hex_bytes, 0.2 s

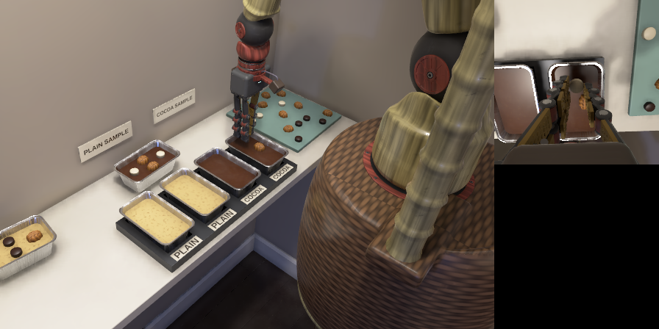R 45 706 987, 0 100 0, 64 0 77, 21. Base. Camera 796, 4 64 77, 100 -7 0

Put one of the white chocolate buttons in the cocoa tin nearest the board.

8047FA88E800800800DCC800800800
